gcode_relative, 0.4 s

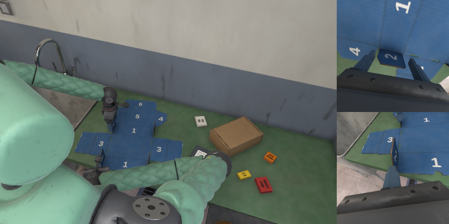R 489 150 41, 74 35 -57, 43 -90 0, 0. L 763 199 51, 0 0 -100, -98 -19 0, 88. Base. Camera -113 -320 1111, 70 16 -70, 27 -96 4

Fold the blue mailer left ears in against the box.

T1 G91 G1 X11.1 Y1.2 Z10.7
T2 G91 G1 X-11.0 Y-1.9 Z10.4 A0.0 B0.1 C0.0 S88.5
